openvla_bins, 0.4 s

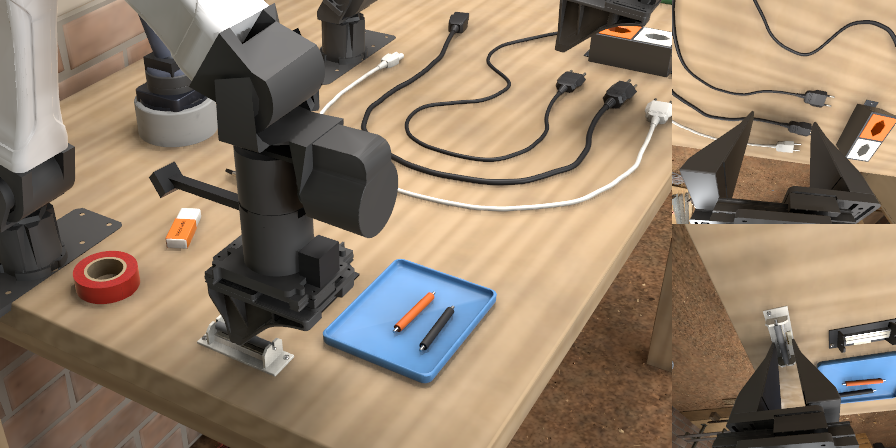R -80 89 837, 3 84 54, 54 -47 70, 22. L 292 -238 1180, -6 80 60, 52 -49 70, 75. Camera 558, -2 -84 -55

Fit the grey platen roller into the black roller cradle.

127 129 127 125 127 129 0 128 128 128 128 128 128 255
